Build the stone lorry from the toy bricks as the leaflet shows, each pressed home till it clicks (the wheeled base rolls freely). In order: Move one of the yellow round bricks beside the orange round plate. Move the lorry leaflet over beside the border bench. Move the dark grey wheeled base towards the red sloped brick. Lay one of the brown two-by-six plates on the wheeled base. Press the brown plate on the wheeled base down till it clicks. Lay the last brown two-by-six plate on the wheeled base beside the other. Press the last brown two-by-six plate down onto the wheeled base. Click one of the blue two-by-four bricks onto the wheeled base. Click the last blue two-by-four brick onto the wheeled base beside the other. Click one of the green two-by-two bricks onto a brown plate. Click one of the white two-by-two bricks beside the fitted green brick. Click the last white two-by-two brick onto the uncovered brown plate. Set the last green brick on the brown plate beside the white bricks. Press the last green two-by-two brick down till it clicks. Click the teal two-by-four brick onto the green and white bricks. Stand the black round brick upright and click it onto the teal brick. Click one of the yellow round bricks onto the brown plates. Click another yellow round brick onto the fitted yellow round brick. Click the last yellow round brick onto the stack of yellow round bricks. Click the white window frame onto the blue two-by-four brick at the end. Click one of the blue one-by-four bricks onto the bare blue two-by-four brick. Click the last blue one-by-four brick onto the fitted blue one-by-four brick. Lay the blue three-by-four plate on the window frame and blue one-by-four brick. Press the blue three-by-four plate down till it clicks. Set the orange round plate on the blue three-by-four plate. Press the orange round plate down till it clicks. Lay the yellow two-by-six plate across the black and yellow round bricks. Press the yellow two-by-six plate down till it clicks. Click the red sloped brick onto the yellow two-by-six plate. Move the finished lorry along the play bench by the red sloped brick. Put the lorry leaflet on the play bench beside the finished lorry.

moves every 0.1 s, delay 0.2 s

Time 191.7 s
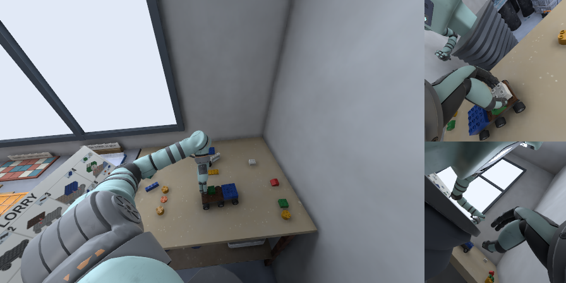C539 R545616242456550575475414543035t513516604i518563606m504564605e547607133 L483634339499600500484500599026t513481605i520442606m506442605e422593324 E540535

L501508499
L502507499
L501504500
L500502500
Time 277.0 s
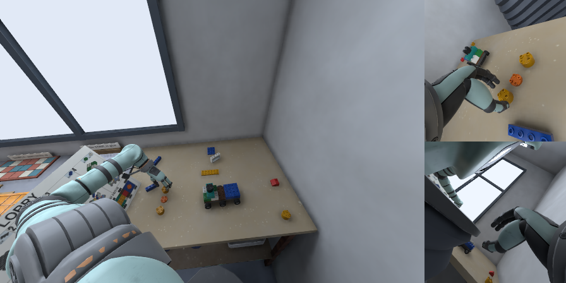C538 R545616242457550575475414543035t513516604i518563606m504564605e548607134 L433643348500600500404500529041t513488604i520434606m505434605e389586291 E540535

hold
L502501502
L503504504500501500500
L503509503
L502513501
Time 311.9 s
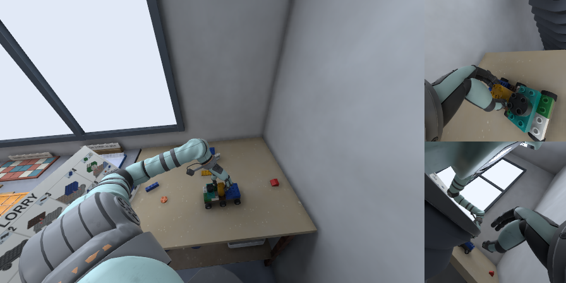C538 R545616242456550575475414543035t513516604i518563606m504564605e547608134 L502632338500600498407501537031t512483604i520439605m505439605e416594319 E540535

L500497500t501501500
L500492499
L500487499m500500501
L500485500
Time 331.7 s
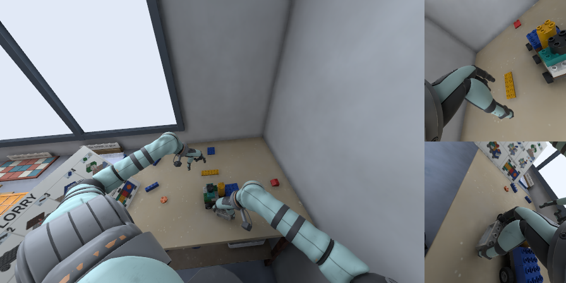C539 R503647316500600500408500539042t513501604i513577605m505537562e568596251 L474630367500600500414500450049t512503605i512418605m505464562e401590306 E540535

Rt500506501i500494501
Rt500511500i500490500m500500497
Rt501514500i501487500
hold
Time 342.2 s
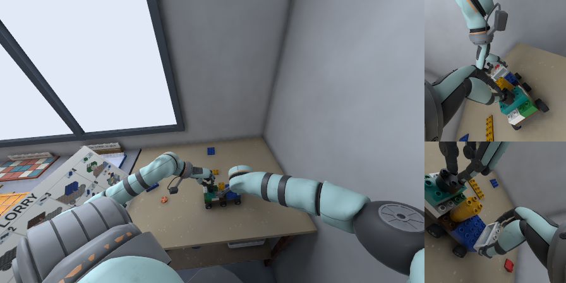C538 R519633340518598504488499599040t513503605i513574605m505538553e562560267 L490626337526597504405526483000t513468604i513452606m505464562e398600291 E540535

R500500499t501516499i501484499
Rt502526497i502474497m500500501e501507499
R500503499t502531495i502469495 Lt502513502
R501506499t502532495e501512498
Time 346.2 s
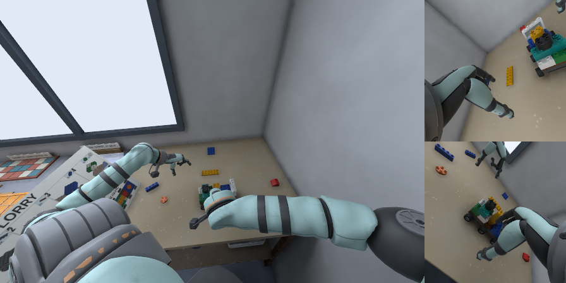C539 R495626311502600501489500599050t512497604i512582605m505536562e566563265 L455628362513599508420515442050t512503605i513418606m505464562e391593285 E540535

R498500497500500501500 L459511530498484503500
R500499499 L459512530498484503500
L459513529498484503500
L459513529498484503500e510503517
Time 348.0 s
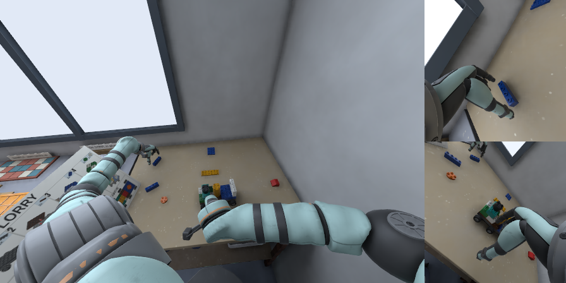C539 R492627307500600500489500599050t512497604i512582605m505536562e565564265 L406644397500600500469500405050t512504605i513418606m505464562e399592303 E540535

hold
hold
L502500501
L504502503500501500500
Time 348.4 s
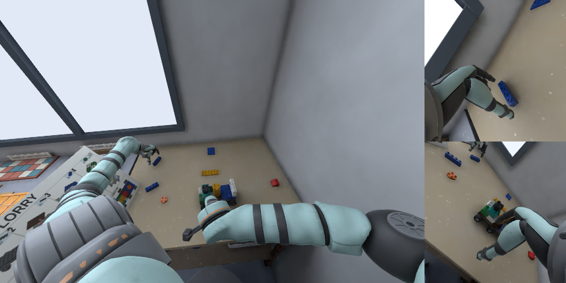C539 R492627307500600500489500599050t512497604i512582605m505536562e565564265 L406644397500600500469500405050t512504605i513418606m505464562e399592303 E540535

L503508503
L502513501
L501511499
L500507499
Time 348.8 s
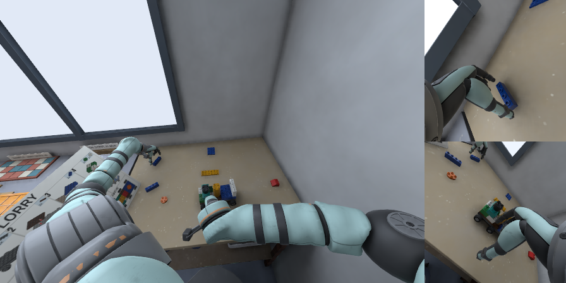C539 R492627307500600500489500599050t512497604i512582605m505536562e565564265 L407647399500600500468500405050t512504605i513418606m505464562e401593305 E540535

L500503498
hold
hold
Lt500499500i500502500
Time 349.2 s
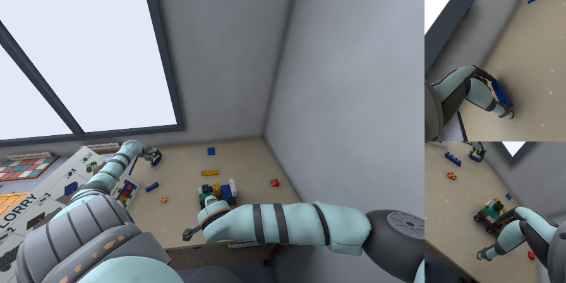C539 R492627307500600500489500599050t512497604i512582605m505536562e565564265 L408651399500600500468500405050t512504605i513418606m505464562e403594305 E540535

Lt500497500i500504500
hold
Lt500497500i500503500
Lt500497500i500503500
Li500503500
Lt500498500i500503500
Lt500500499i500499500
Lt500497500i500503500
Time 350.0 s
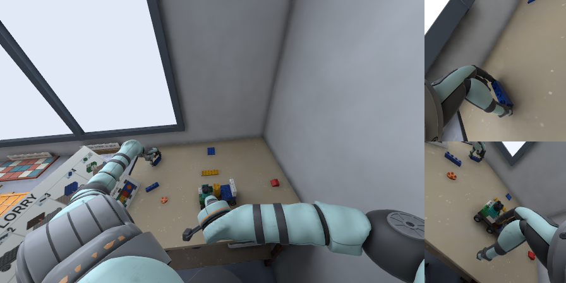C539 R492627307500600500489500599050t512497604i512582605m505536562e565564265 L408651399500600500468500405042t512499605i513424606m505464562e403594305 E540535

Lt500491501i500509500m500500497
Lt501487501i501514500
Li501512500
Lt501487500i501513500m500500497
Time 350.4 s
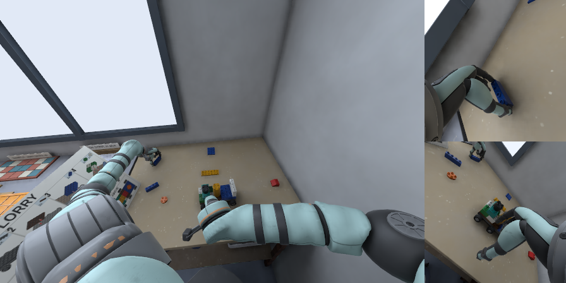C539 R492627307500600500489500599050t512497604i512582605m505536562e565564265 L408651399500600500468500405041t512498605i513425606m505464562e403594305 E540535

hold
Lt500487500m500500497
L500497499m500500497
L500491499
L501483498
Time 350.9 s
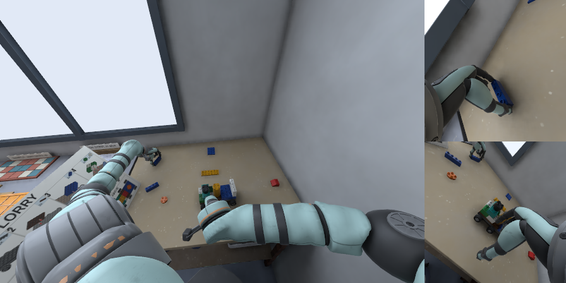C539 R492627307500600500489500599050t512497604i512582605m505536562e565564265 L408651399500600500468500405039t513497605i513426606m505463557e403594305 E540535

L505471495500504500500m500500498
L512463491500509500500
L523468484500518500500
L535478477500527500500
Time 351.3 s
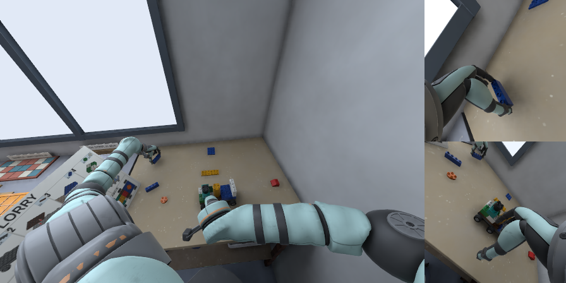C539 R492627307500600500489500599050t512497604i512582605m505536562e565564265 L409644398500600500466500406040t513497605i513426606m505463555e400592304 E540535

L540485475500531500500m500499499
L541488474499532499500
L541488474499532499500
L541488473500533499500
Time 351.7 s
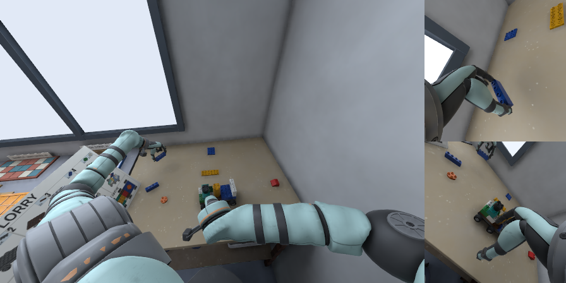C539 R492627307500600500489500599050t512497604i512582605m505536562e566564265 L422634390499600501435500424040t513497605i513426606m505463553e396589301 E540535

L541488473500533499500
L541488474499532499500
L541489474499532500500
L542489474500533500500e512500516
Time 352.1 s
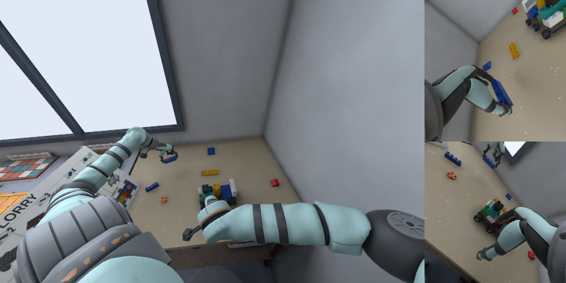C539 R492627307500600500489500599050t512497604i512582605m505536562e565564265 L440630379499600501407500463040t513497605i513426606m505462553e397588303 E540535

L541491474500532499500
L541492474499532499500
L542493474499533499500
L541494474499532499500
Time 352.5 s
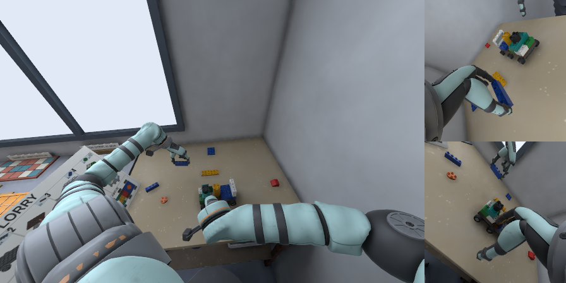C539 R492627307500600500489500599050t512497604i512582605m505536562e565564265 L457626368499600501401499510040t513497605i513426606m505462553e401587309 E540535

R500498499 L541495474500532499500
L541496474500532500500
L541496474500532500500e534505523
L541496474499532499500e538506522
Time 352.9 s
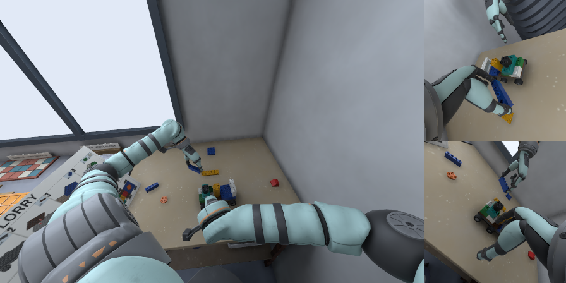C539 R492627307500600500489500599050t512497604i512582605m505536562e565564265 L475624357500600501417500556040t513497605i513426606m505462553e409586318 E540535

L541496474499532499500e540503522
L540496474500531499500e542502520
L536500477500527500500e541504515
L530506481500523500500
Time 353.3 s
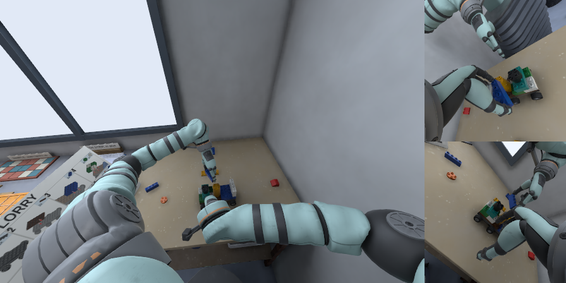C539 R492627307500600500489500599050t512497604i512582605m505536562e565564265 L493623346500600500453500588040t513497605i513426606m505462553e425587328 E540535

L519516487500515499500
L509523493500507499500
L503522496
L500515498
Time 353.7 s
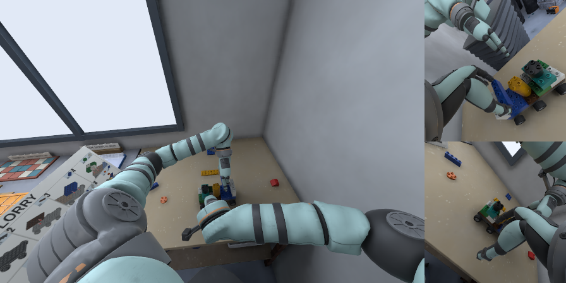C539 R491627307500600500489500599050t512497604i512582605m505536562e564564265 L506627338501600500486500599040t513497605i513426606m505462553e440590332 E540535

L500507499
hold
hold
hold
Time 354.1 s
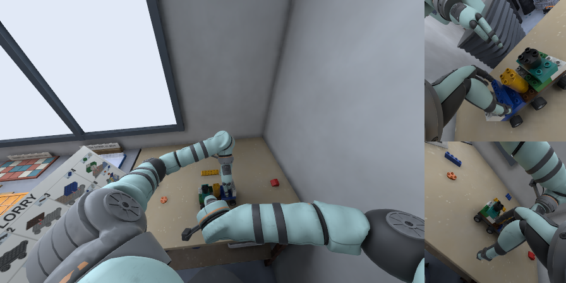C539 R491627307500600500489500599050t512497604i512582605m505536562e565564265 L507635337501600500488500599040t513497605i513426606m505462553e442595330 E540535

hold
L500499500501499500500
L501500501
L501501500501499500500
L500502499
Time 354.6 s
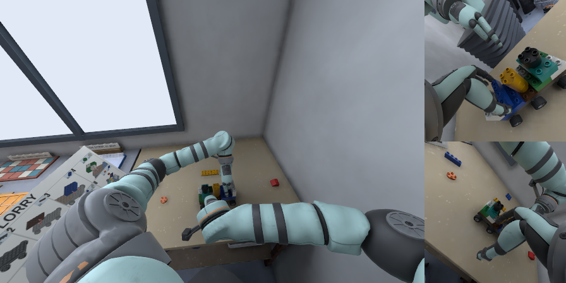C539 R491627307500600500489500599050t512497604i512582605m505536562e565564265 L507635337501600500487500599040t513497605i513426606m505462553e442595330 E540535

L500502499
L500501499
L500500498
hold
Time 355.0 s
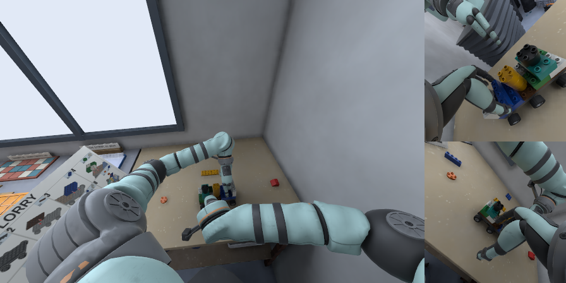C539 R491627307500600500489500599050t512497604i512582605m505536562e565564265 L507636338501600501486499599040t513497605i513426606m505462553e442596329 E540535

hold
hold
hold
L500499499t501479499i501522498
Lt502471496i502530495
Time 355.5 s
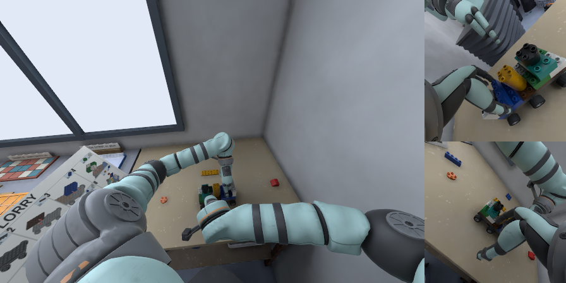C539 R491627307500600500489500599050t512497604i512582605m505536562e565564265 L507637338501600501486499599040t513497605i513426606m505462553e442596329 E540535

L500502499t502470496i502531495
L500505499
L500506499
L500508499
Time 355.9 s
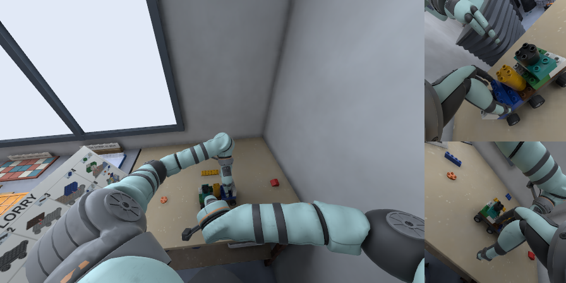C539 R491627307500600500489500599050t512497604i512582605m505536562e565564265 L507637338501600501486499599039t513496605i512427606m505462553e442596329 E540535

L500508499
L499508499
hold
hold
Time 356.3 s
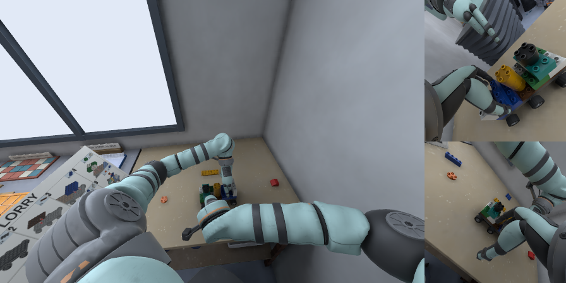C538 R492627307500600500489500599050t512497604i512582605m505536562e565564266 L507638339502600501486499599039t512497605i511427605m505462553e443597330 E540535

hold
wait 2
L499508500
L499510500
L499512499
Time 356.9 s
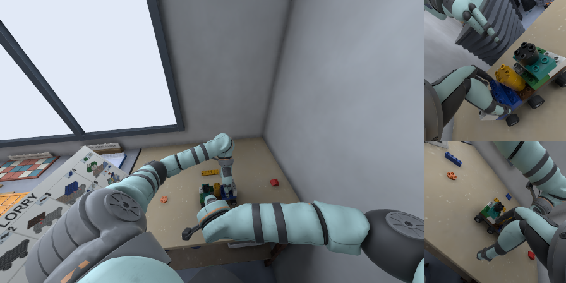C538 R492627307500600500489500599050t512497604i512582605m505536562e565564266 L507638338502600501486499599039t512497605i511427605m505462553e443597329 E540535

L499510499
Lt502470495i504531493
hold
hold
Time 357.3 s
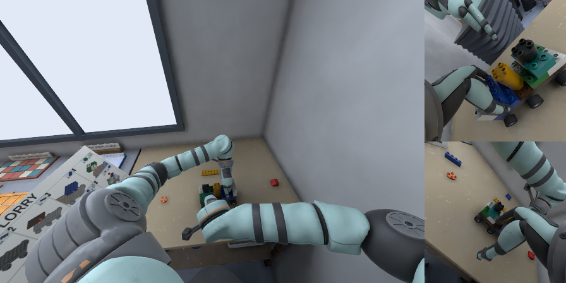C538 R491627307500600500489500599050t512497604i512582605m505536562e565564266 L507640338502600501486499599036t513494605i511428605m505462553e443598329 E540535

hold
hold
hold
L499506500
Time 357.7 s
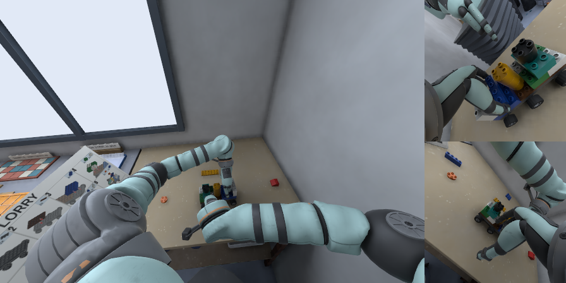C538 R492627307500600500489500599050t512497604i512582605m505536562e565564266 L507640338502600501486499599036t512494604i511429604m505462553e443598329 E540535

Lt501478497i503523497
L499503499t500490500i501510500
L499499498t500501500i500500501
L500498499t500501500i500499500
Lt500499500i500501500
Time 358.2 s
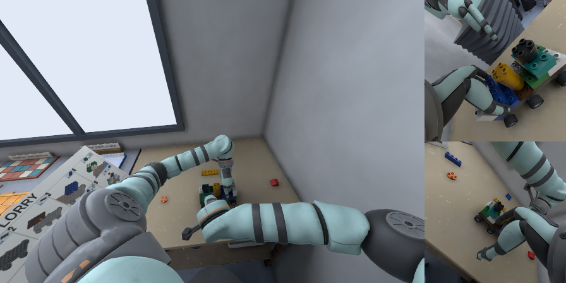C539 R491627307500600500489500599050t512497604i512582605m505536562e565564266 L507640338501600501486499599037t512495604i511429604m505462553e443598329 E540535

Lt500499500i500501500
Lt500502500i500499500
Lt500504500i500497500
Li500497500
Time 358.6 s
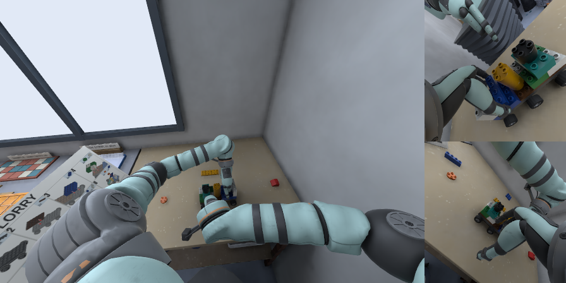C539 R491627307500600500489500599050t512497604i512582605m505536562e565564265 L507640337501600501486499599040t512497604i511426605m505462553e442597328 E540535

hold
L500499498t501500500i500498500m500501504
Li501497500m500501506
Li501498501m500501506
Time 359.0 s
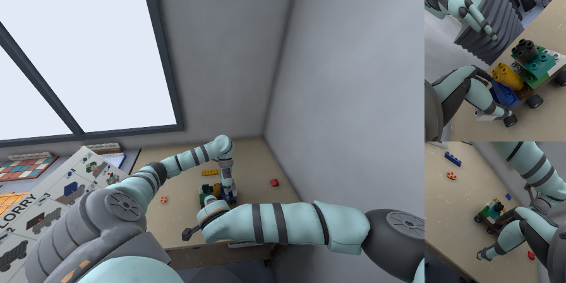C539 R491627307500600500489500599050t512497604i512582605m505536562e565564265 L507640337501600501486499599045t512500604i511424605m505463553e442598328 E540535

Lm500500505
Lm500500504
Lt500502500i501499500
Li501498500
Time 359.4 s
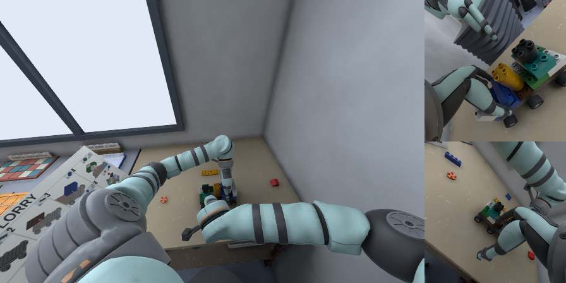C539 R491627307500600500489500599050t512497604i512582605m505536562e565564265 L507640337501600501486499599045t513500604i512421605m505464560e442598328 E540535

Lt499503501i500497500
Li500498500m500500501
Lt500501500
hold
hold
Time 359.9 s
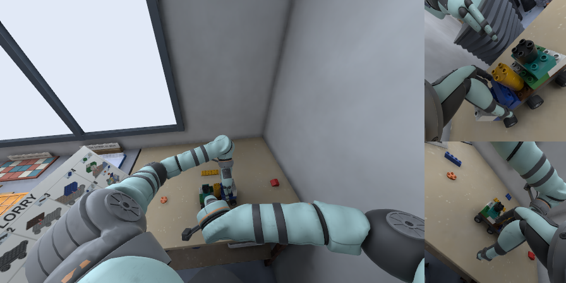C539 R491627307500600500489500599050t512497604i512582605m505536562e565564265 L507640337501600501486499599049t513503605i513418605m505464562e442598328 E540535

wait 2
L498497499501500495500e496507494
L496496499501500490500
L494495499501501487500
L493495499502501485500
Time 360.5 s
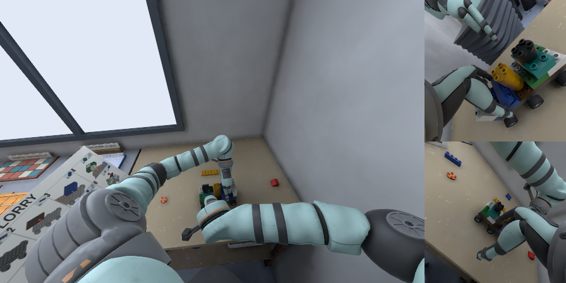C539 R491627307500600500489500599050t512497604i512582605m505536562e564564265 L507640337504600502486499599049t513503604i513418605m505464563e441599327 E540535

L493496499502501486500
L494496499502501489500
L498497499501500494500
hold
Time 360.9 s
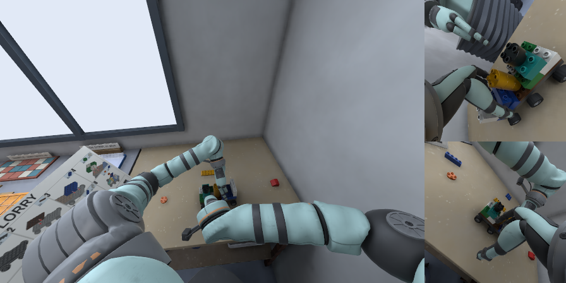C539 R491627307500600500489500599050t512497604i512582605m505536562e565564265 L505638338525597504487500599049t513503604i513418605m505464563e434604321 E540535

hold
Lt500497500i500502500
Lt500494500i500505500
hold
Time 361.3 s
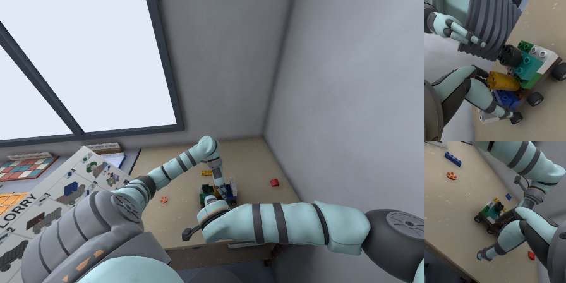C539 R492627307500600500489500599050t512497604i512582605m505536562e565564265 L504638338530595504487499599049t513503604i513418605m505464563e433605319 E540535

Lt500495500i500504500
Lt500495500i500504500
Lt500499500i500501500
Lt500495500i500505500m500500499
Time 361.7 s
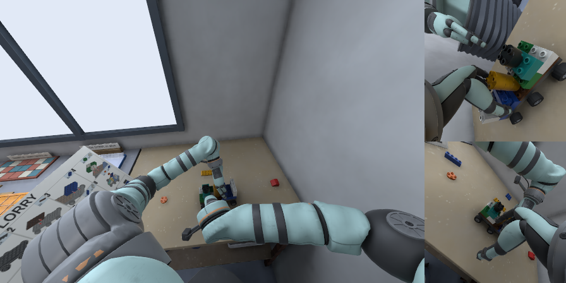C539 R492627307500600500489500599050t512497604i512582605m505536562e565564265 L504638338530595504487499599042t513498604i513423605m505464563e433605319 E540535

Lt500490501i500509501m500500497
hold
Lt500489500i500510500m500500497
Li501510500m500500497
hold
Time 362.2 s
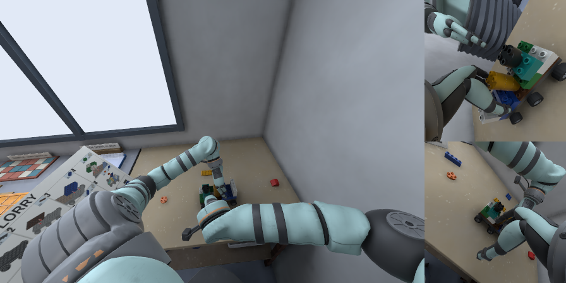C539 R492627307500600500489500599050t512497604i512582605m505536562e565564265 L504638338530595504487499599039t513496605i512424606m505464560e433605319 E540535

Lm500500497
hold
L501496499
L503492499m500500498
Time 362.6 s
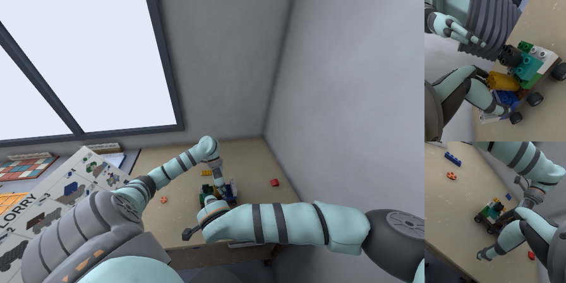C539 R491627307500600500489500599050t512497604i512582605m505536562e565564265 L504638338530595504487499599039t513496605i513424605m505464557e433605319 E540535

L505482500500499501500
L503467501498496503500
L498461504496490506500t501490500m500499498e495476517
L491470508494482511500
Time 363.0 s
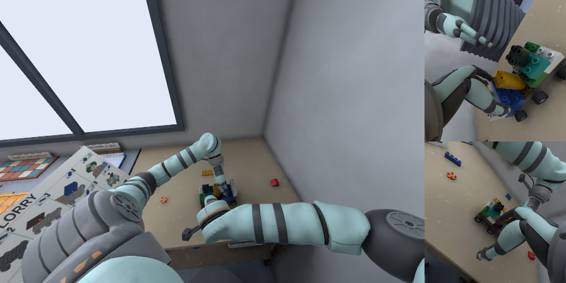C539 R491627307500600500489500599050t512497604i512582605m505536562e565564265 L505632338528596504486500599039t513496605i513424605m505464554e433603321 E540535

L486483510491476515500
L484494511490474516500
L484500512490475516500
L485505512489475515500
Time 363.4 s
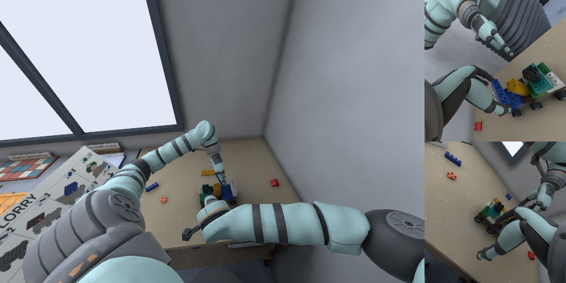C539 R491627307500600500489500599050t512497604i512582605m505536562e565564265 L500622342510600499457505590039t513496605i513424605m505463553e429592327 E540535

L486507512488475514500
L486506512487475513500
L487505512486475511500e497497500
L487505513485476510500e498499500
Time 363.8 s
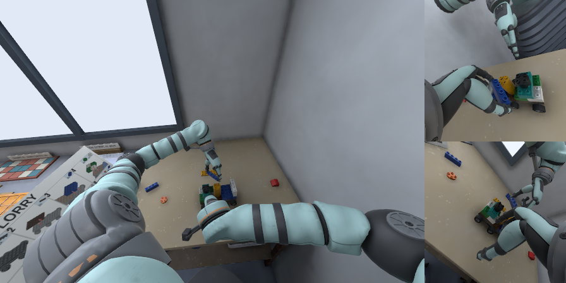C539 R492627307500600500489500599050t512497604i512582605m505536562e565564265 L493625347491598481426506567039t513496605i513424605m505463553e426587329 E540535

L486506513484476509500
L485507513483475507500
L485509512483475506500
L485512511484477505500
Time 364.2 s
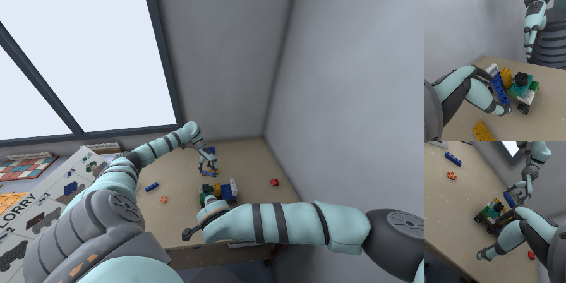C539 R491627307500600500489500599050t512497604i512582605m505536562e565564265 L488627352488589457407505537039t513496605i513424605m505463553e424585329 E540535

L487515510485479504500
L489520508487482504500e506514495
L492525506491486503500e511519494
L496529502496493502500e515519496
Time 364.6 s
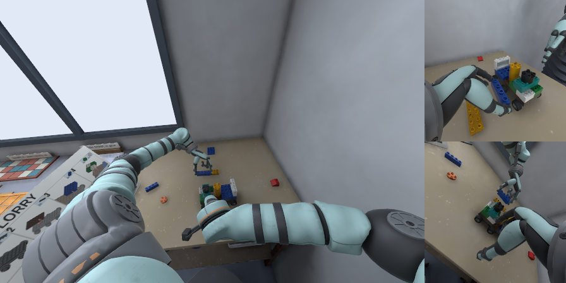C539 R492627307500600500489500599050t512497604i512582605m505536562e565564265 L482634358503573431400502497039t513496605i513424605m505463553e423586327 E540535

L499527499e518518497
L501521499501500500500e517514498
L501513498e512508499
L500505498
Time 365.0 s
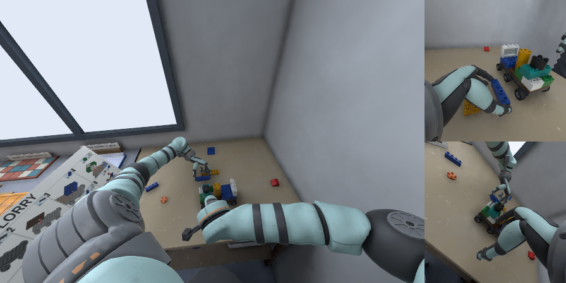C539 R492627307500600500489500599050t512497604i512582605m505536562e565564265 L480646359509568427401499488039t513496605i513424605m505463553e428595325 E540535

hold
hold
L500497499500500500500
hold
L500498498
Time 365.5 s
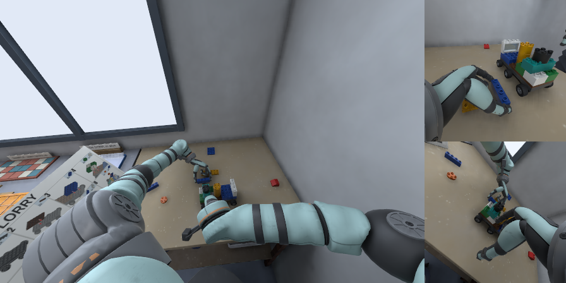C539 R492627307500600500489500599050t512497604i512582605m505536562e565564265 L480649359509569428401500488039t513496605i513424605m505463553e431597325 E540535

hold
hold
L500500499
L500503499501500501500
L500504498
